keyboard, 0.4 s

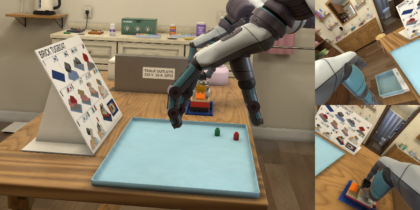R 166 298 1812, -3 100 -1, -99 -2 11, 13, tips 22 35 153, 24 80 155, 8 56 78. L 112 224 896, 0 100 0, 100 0 7, 119, tips 22 14 152, 30 -130 154, 6 -130 154. Base. Camera 438, 1 23 97, 100 -4 0

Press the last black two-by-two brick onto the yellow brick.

R> d1 f9 w15 x13
